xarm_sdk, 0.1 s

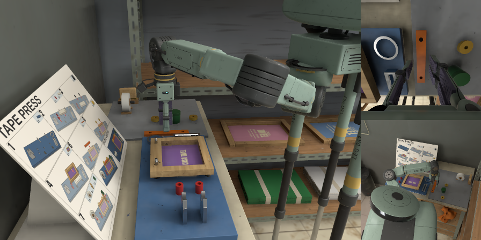R 616 -173 901, 0 0 -100, -27 -96 0, 40. Base. Camera 864 661 1311, -31 -86 -42, -94 34 0
arm.set_servo_cartesian([616.0, -173.2, 901.1, 180.0, 0.3, -15.5])
arm.set_gripper_position(281)
base.move(0.0, 0.0, 0.0)

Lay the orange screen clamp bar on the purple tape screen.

arm.set_servo_cartesian([615.0, -173.7, 889.1, 180.1, 0.1, -15.5])
base.move(-0.1, 0.1, 0.0)
